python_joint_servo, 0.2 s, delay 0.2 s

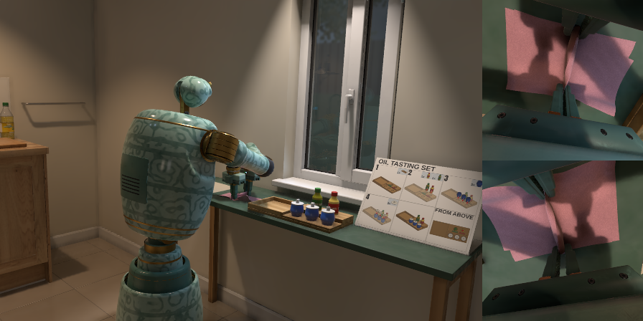R joints 81 -3 -69 61 106 -123 -82, 551 32 794, -8 0 -100, -5 100 0, 11. L joints 82 18 -84 107 104 -117 128, 451 25 794, 9 0 -100, 4 -100 0, 3. Torso joints 217. Base. Camera -969 -1336 1314, 72 67 -17, 69 -73 3
right.servo_j([1.413, -0.054, -1.211, 1.061, 1.851, -2.148, -1.429])
right.gripper.move(0.011)
left.servo_j([1.437, 0.311, -1.465, 1.867, 1.821, -2.040, 2.240])
left.gripper.move(0.003)
torso.move(0.217)
base.move(0.000, 0.000, 0.000)

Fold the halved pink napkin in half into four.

right.servo_j([1.433, -0.046, -1.210, 1.078, 1.896, -2.176, -1.392])
right.gripper.move(0.008)
left.servo_j([1.471, 0.317, -1.468, 1.889, 1.859, -2.049, 2.271])
left.gripper.move(0.004)
